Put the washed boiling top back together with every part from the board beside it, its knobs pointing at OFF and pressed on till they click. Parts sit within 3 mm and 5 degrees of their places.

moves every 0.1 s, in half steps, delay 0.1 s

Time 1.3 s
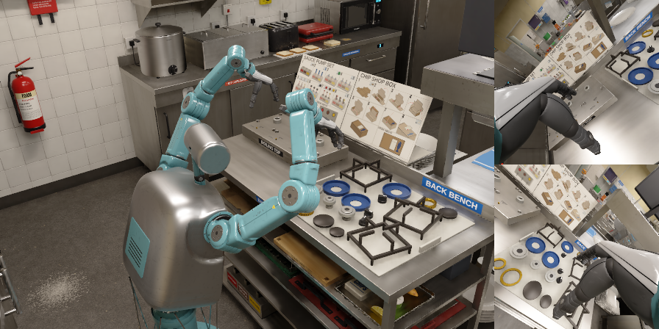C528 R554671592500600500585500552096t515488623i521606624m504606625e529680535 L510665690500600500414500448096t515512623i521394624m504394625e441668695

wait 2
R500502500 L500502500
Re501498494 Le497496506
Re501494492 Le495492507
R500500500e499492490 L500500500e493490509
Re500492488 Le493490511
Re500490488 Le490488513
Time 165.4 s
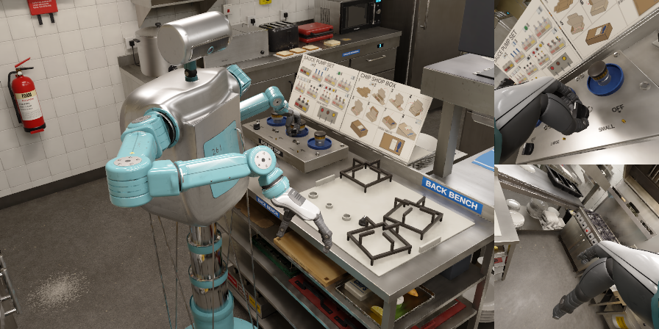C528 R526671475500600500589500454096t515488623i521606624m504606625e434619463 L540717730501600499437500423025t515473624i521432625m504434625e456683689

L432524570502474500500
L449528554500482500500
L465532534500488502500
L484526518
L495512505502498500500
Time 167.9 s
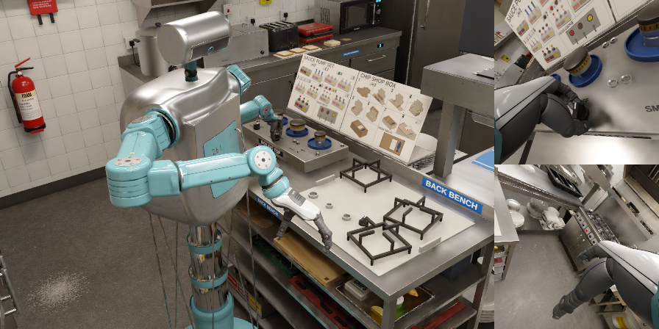C528 R526671475500600500589500454096t515488623i521606624m504606625e434619463 L524730746501600501455501411039t515479624i521425625m504425625e452685683

L500484500i500499500
L500466500m501500500
L503460504t500498500i500501500m500503500
L506466513t500497500i500501500
L513480526t500497500m499502500
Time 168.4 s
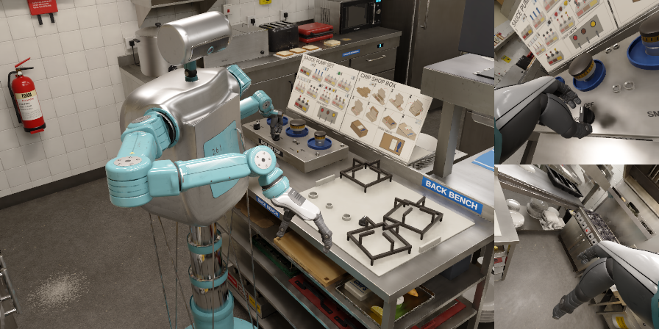C528 R526671475500600500589500454096t515488623i521606624m504606625e434619463 L524724747501600501455501411045t516484625i521425625m505424625e451683685

L518492535498500502500
L514500530
L508506517
L501512506
L500520500
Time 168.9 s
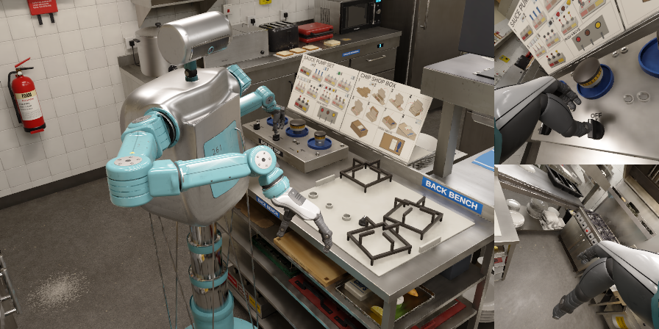C528 R526671475500600500589500454096t515488623i521606624m504606625e434619463 L527723753500600499455499411042t516482625i521425625m504425625e456681691

L500526500
L498534500t500499500
L498536500t500498500
hold
Lt501497500
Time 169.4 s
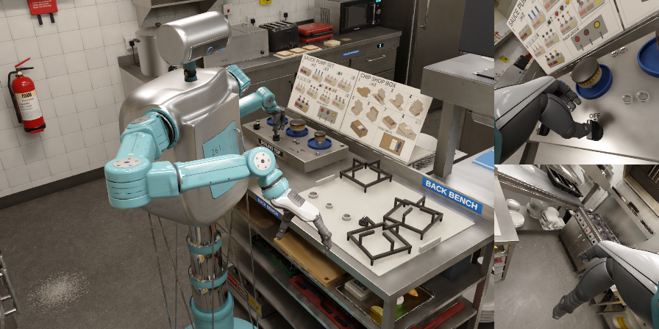C528 R525672474500600500589500454096t515488623i521606624m504606625e434619463 L528724753500600499455499411043t514483624i521425625m504425625e457681691

hold
Lt502496500
L496526501t502496501
L496508501
L501486494504500499500t502498501i500498500m500499500e488494498
L517458480504506499500
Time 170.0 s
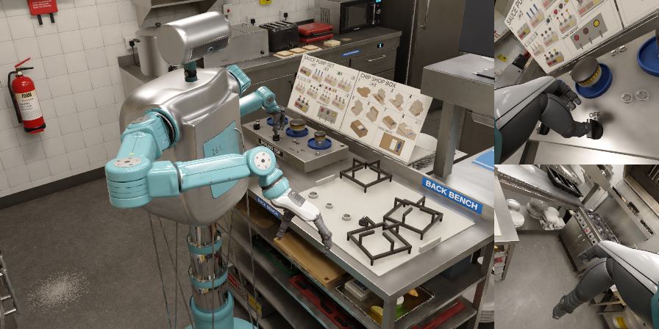C528 R526671475500600500589500454096t515488623i521606624m504606625e434619463 L527724753499600498455498411041t515481625i521425625m504425625e457681691

L534440456504514499500t500501500
L551450432502520498500t499502500
L561470417500524500500
L566486410500526500500
L564494408500528500500t500501500
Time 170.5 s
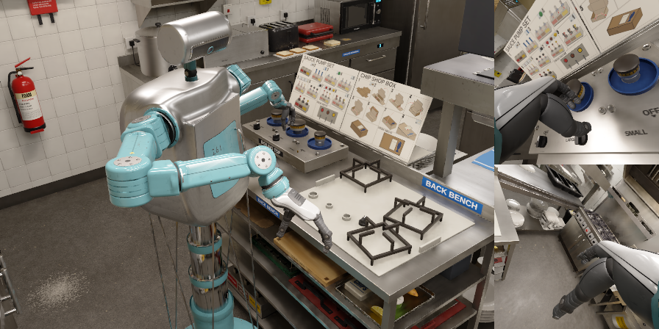C528 R526671475500600500589500454096t515488623i521606624m504606625e434619463 L541713735500600500440500420043t515482625i521423625m504424625e458680693

L563498405500528500500
L561500403500528500500
L559504403498528500500e532508504
L557508403498530500500e535508507
L555510400498528500500e538512503
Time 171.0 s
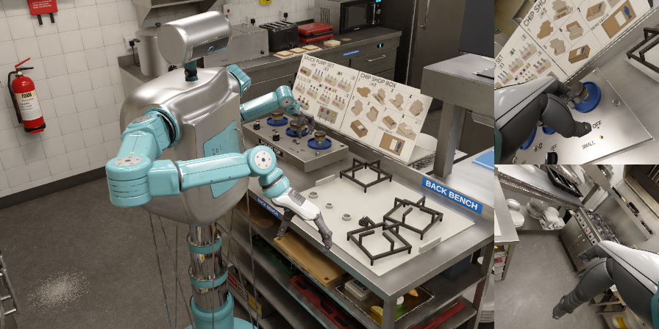C528 R526671475500600500589500454096t515488623i521606624m504606625e434619463 L555713712500600500423500436044t515482625i521423625m504424625e465683693

L553512400498528500500
L551512400500528500500
L548514397500528500500
L546514397498528500500
L544516397498528500500
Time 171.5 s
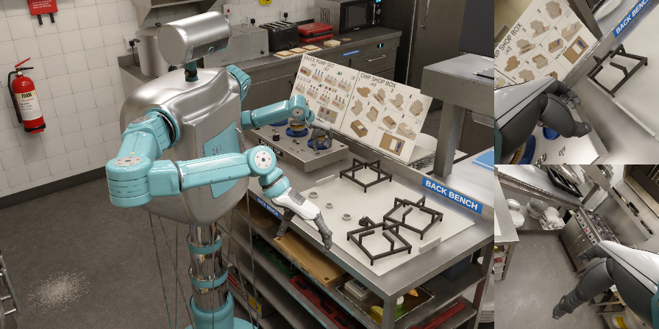C528 R526671475500600500589500454096t515488623i521606624m504606625e434619463 L570717683500600500408500460044t515482625i521423625m504424625e479687692

L542518396498528500500
L540518396500528500500
L538518394500528500500
L536520394498528500500
L534520393498528500500
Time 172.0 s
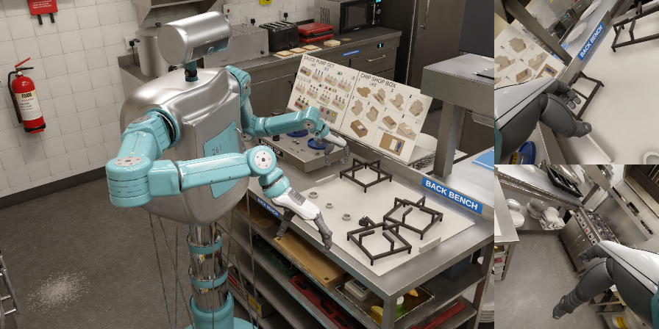C528 R526671475500600500589500454096t515488623i521606624m504606625e434619463 L580722655499600500401499485044t515482625i521423625m504424625e494691685

L532520393498528500500
L528522393498528500500
L526522392498528500500
L524522392498528498500
L522524392498528498500
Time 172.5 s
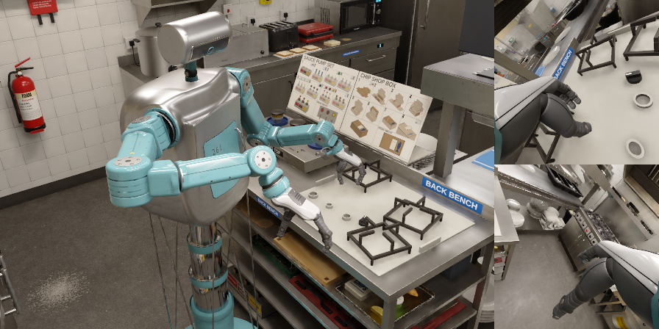C528 R526671475500600500589500454096t515488623i521606624m504606625e434619463 L587727629499600500400499508044t515482625i521423625m504424625e505694675

L520526390498528500500
L518526393500526500500
L515526403500524500500
L511524419498520500500
L508520440498514500500
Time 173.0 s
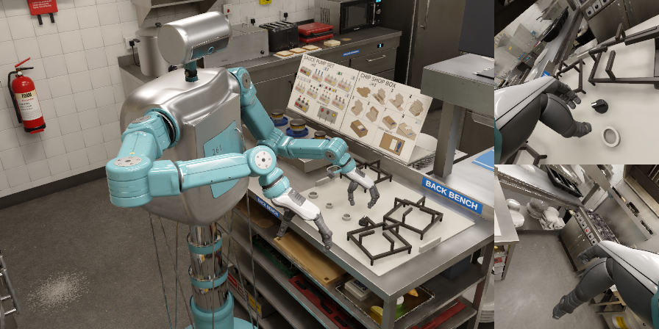C528 R526671475500600500589500454096t515488623i521606624m504606625e434619463 L592734602499600500405499531044t515482625i521423625m504424625e515695659

L505516464498508500500
L502508484
hold
hold
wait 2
L498516500500500498500
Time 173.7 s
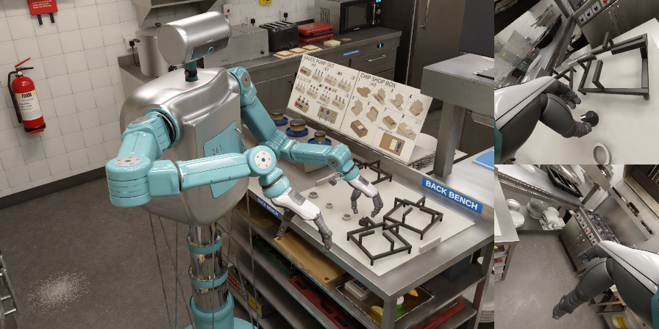C528 R526671475500600500589500454096t515488623i521606624m504606625e434619463 L593736595499600500407500536044t515482625i521423625m504424625e518695654

L498530500
L498538500
L500538500t500497500i500503500m500503500
L500532500t500491500i500508500m500508500
L500522500t500487500i500512500m500512500
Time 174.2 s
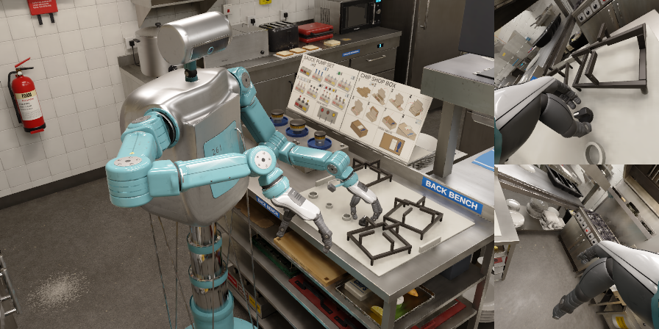C528 R526671475500600500589500454096t515488623i521606624m504606625e434619463 L593744595500600500407500536040t515481625i521425625m504426625e516696653

L500510500t500492500i500508500m500508500
Lt500494498i500502499m500500499
Lt501489497i500504499m500500499
Lt501484496i499507498m500502499
Lm500503499
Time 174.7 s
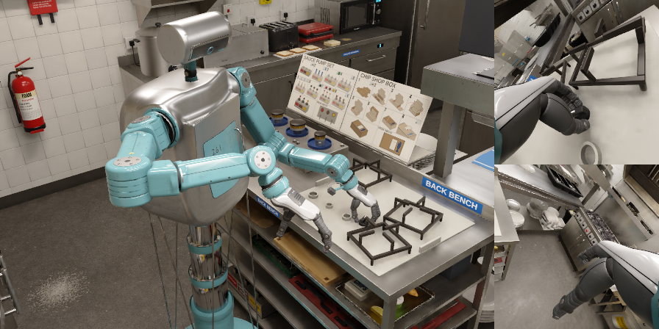C528 R526671475500600500589500454096t515488623i521606624m504606625e434619463 L593745595500600500407500536029t515476625i521432625m504432625e516696653

Li499509498m501505499
hold
L501496504t502486497
L505480509
L513462524500502500500
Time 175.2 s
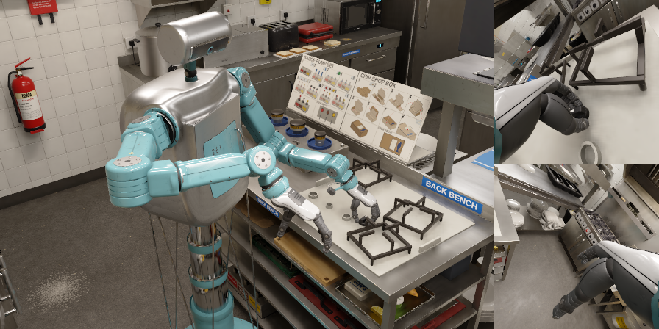C528 R526671475500600500589500454096t515488623i521606624m504606625e434619463 L593745595500600500407500536026t515474624i521432625m504433625e516696653

L524450547
L533450571500504500500
L539456588500506500500
L540462596500506500500
L537464602500504500500
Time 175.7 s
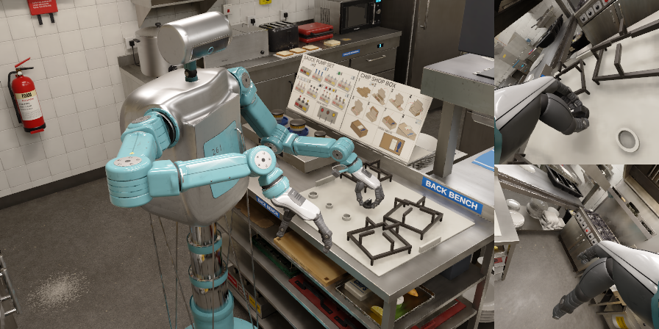C528 R526671475500600500589500454096t515488623i521606624m504606625e434619463 L599734609500600500408500539026t515473624i521432625m504433625e520692664

L533468605500504500500
L527472606500506500500
L520474608500506500500
L512476608502506500500
L502476609502506500500
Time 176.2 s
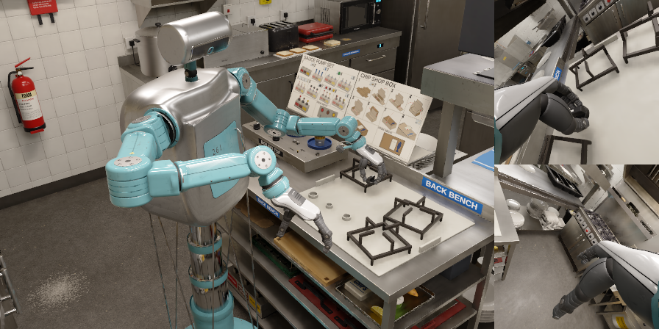C528 R526671475500600500589500454096t515488623i521606624m504606625e434619463 L607725640500600500410500544026t515473624i521432625m504433625e521680684

L492478610500506500500
L482480611500508500500
L472482607500508500500
L460484604500508502500
L449488598500506502500
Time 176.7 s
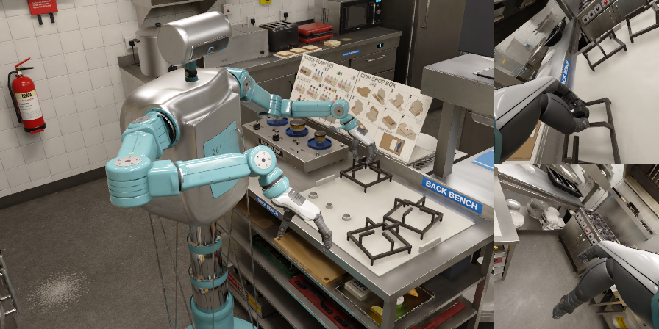C528 R526671475500600500589500454096t515488623i521606624m504606625e434619463 L604720666501600500413501550026t515473624i521432625m504433625e515672697

L438490593500506500500
L428492586502506500500
L421494579502508500500
L414496574500508502500
L409500567500506502500
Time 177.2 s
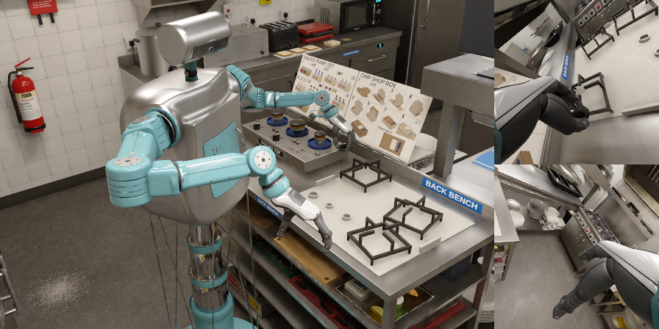C528 R526671475500600500589500454096t515488623i521606624m504606625e434619463 L587717690501600500417501555026t515473624i521432625m504433625e497669707

L405504560500506502500
L400506554500506502500
L399510549
L404516544502504500500
L411522537502506500500
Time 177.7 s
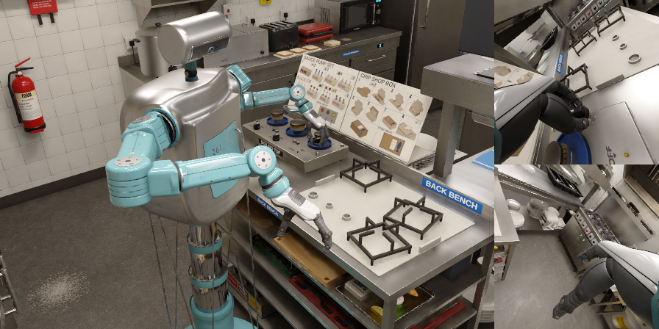C528 R526671475500600500589500454096t515488623i521606624m504606625e434619463 L562718705501600500419501559026t515473624i521432625m504433625e475670707

L428526527500504502500
L454528516
L477524507
L492514503m500505498
hold
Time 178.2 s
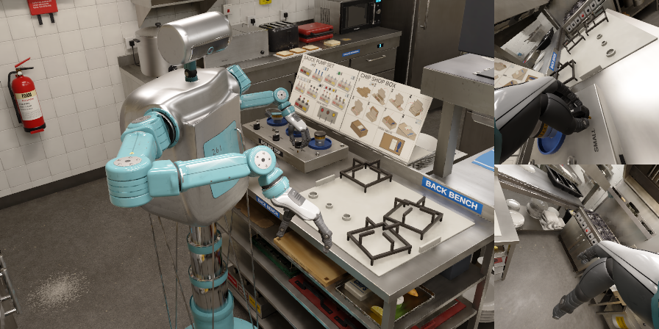C528 R526671475500600500589500454096t515488623i521606624m504606625e434619463 L546724712500600500421500561026t515473624i521432625m504433625e463671703

hold
hold
L498502500495494493500
L496504499491490489500
L496512499493492493500
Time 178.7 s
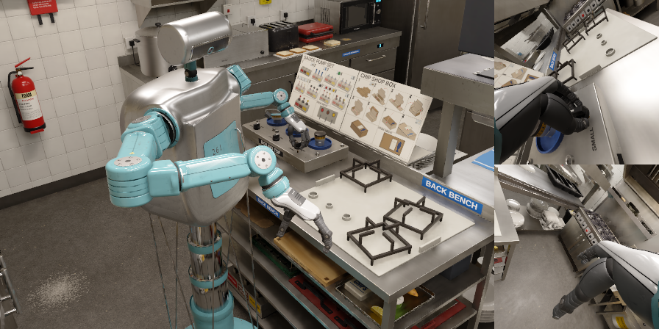C528 R526671475500600500589500454096t515488623i521606624m504606625e434619463 L545725712503600498420504559026t515473624i521432625m504433625e461673701

L500518500496496498500
L502520500
L500518500
L500512500
L500508500t501490498i500507498m500504499
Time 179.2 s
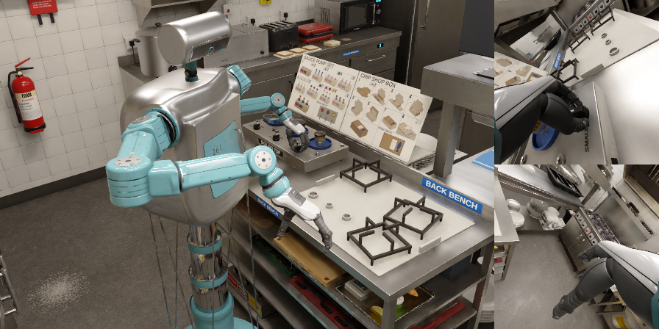C528 R526671475500600500589500454096t515488623i521606624m504606625e434619463 L545729712505600495418507557026t515473624i521432625m504433625e462675700

L500502500t500497499i500502499m500501499
Lt500501500i500499500m500499500
Lt500501500i500499500m500499500
Lt500502500i500498500m500498500
Lt500503500i500498500m500498500
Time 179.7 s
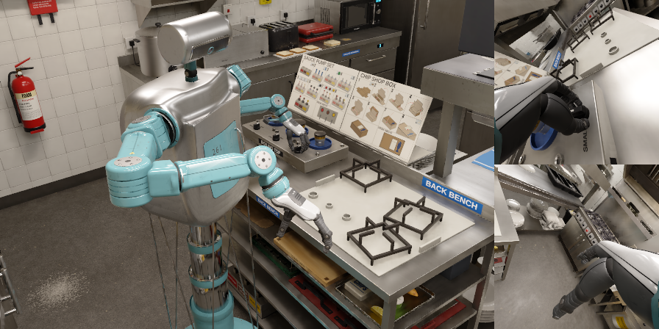C528 R526671475500600500589500454096t515488623i521606624m504606625e434619463 L545730712505600495418507557029t515475624i521430625m504432625e462675700

Lt500507500i500495500m500494500
Lt500508500
L500500500t500508500
Lt500507500
L500486500502500500500
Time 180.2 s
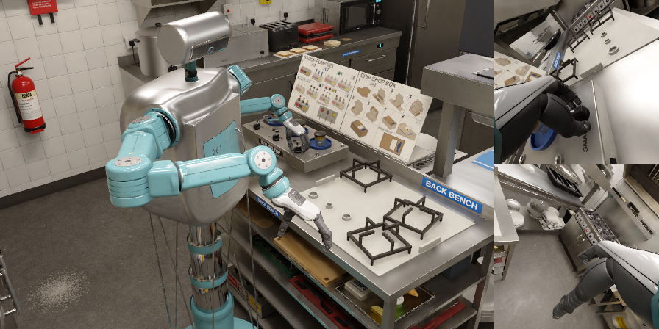C528 R526671475500600500589500454096t515488623i521606624m504606625e434619463 L545730711505600495418507557040t515480624i521425625m504425625e462675700

L502468498504500502500t500503501
L506460497503500504500t500499500
L511466491503500504500t500497500
L524480485503500504500
L533492480503500504500t500498500
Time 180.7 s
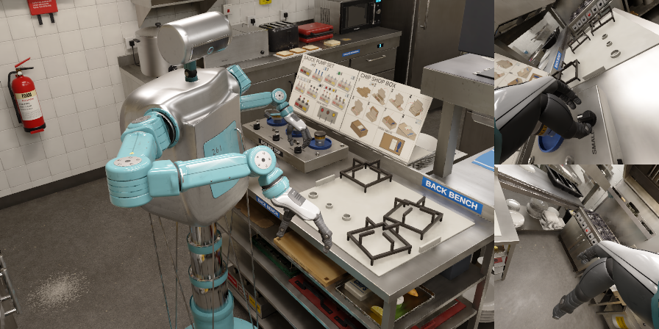C528 R526671475500600500589500454096t515488623i521606624m504606625e434619463 L546723711503600498418503557044t515484624i521425625m504425625e462672702

L529502482503500504500
L517506490t500499500
L506512497500500500500
L500520500
L498524500
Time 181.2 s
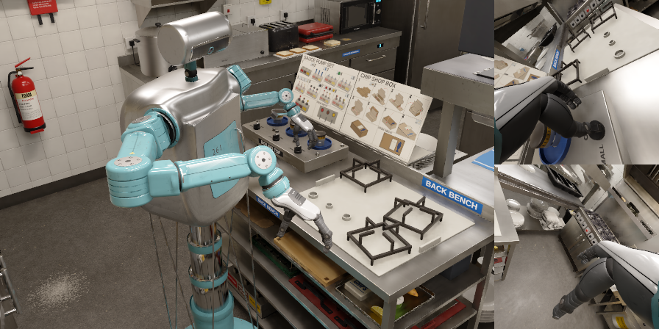C528 R526671475500600500589500454096t515488623i521606624m504606625e434619463 L552723707500600500418500557042t515482624i521425625m504425625e466672704

L498532500
L498534502
Lt500498501
Lt500497501
Lt499496501
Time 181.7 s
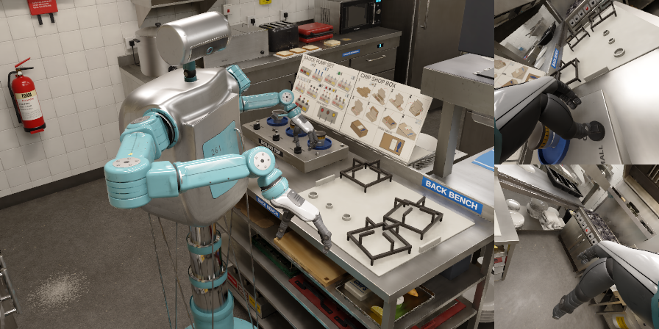C528 R525672474500600500589500454096t515488623i521606624m504606625e434619463 L552724707499600502418498557044t515484624i521425625m504425625e467672704

hold
L496524503t499495501
L496512503
L498496502
L498484502t499496500
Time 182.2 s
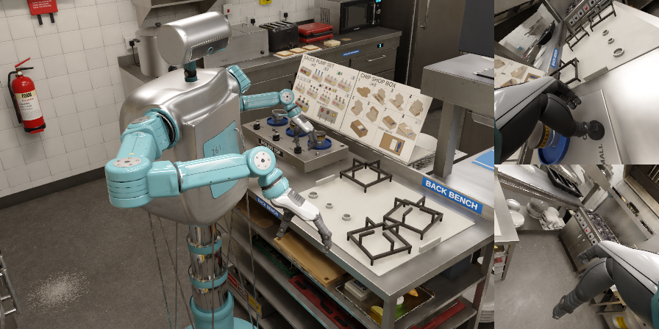C528 R526671475500600500589500454096t515488623i521606624m504606625e434619463 L552724707498600502418497557041t515481625i521425625m504425625e467672704

L500476500t500498500
Lt500501500
Lt501503500
L500500500
hold
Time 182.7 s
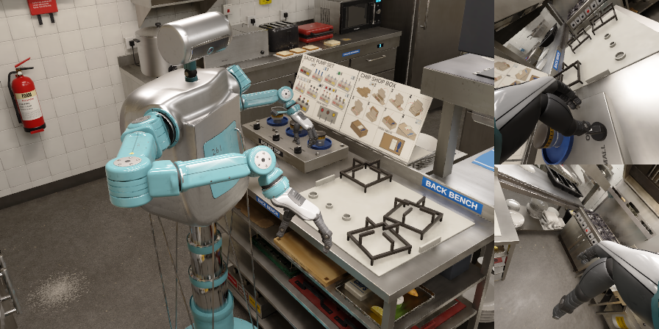C528 R526671475500600500589500454096t515488623i521606624m504606625e434619463 L552720707500600500418500557040t515480625i521425625m504425625e466671704

hold
Lt500502500i500497501m500502499
Lt499510501i498488502m501516490
Lt500521500i496478500m501525475
Lt500526498i495475497m502527460
Lt500521497m502514463
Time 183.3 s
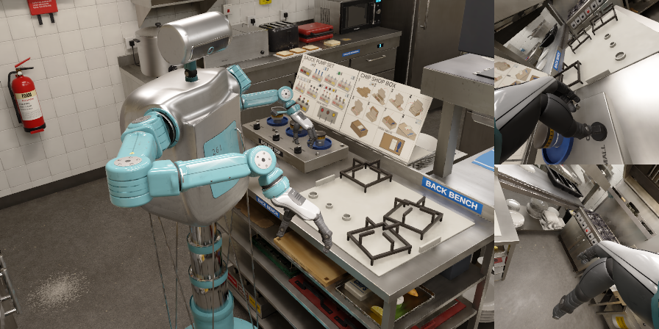C528 R526671475500600500589500454096t515488623i521606624m504606625e434619463 L552720707500600500418500557049t515491626i519412627m504442613e466671704

Lt500512498i498491498m501506480
Lm500502493
Lm500500495
hold
L500498498t500497501i499509502
